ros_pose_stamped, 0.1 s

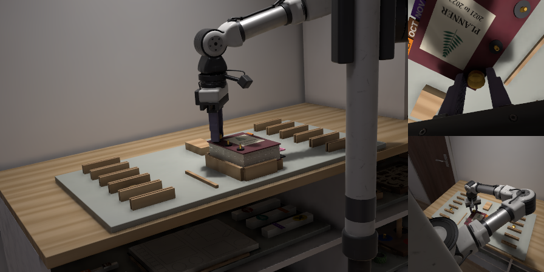R 577 301 99, 1 0 -100, -91 42 0, 31. Base. Camera -612 524 418, 95 -15 -26, -18 -98 -8
pose: {position: {x: 0.5775, y: 0.3009, z: 0.0988}, orientation: {x: -0.538, y: 0.843, z: 0.000, w: 0.004}}
gripper: {position: 0.0309}
base: {forward: 0.0000, left: 0.0000, turn_left: 0.000}

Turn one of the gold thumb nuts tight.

pose: {position: {x: 0.5775, y: 0.3009, z: 0.0988}, orientation: {x: -0.567, y: 0.823, z: 0.000, w: 0.004}}
base: {forward: 0.0001, left: 0.0002, turn_left: 0.000}
